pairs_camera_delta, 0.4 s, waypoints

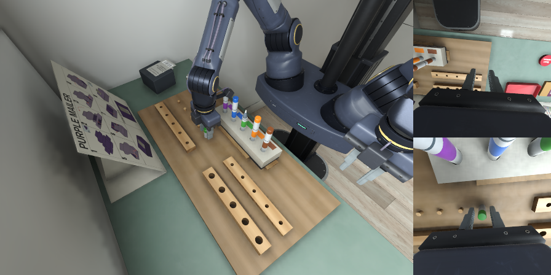R -1 -21 723, 4 59 80, 54 66 -51, 35. L 312 72 422, 4 60 80, 54 66 -52, 30. Camera 611, -4 -60 -80

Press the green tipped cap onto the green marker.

R: position x=+0 y=+0 z=-1 grip=-35 | L: position x=+0 y=+0 z=+0
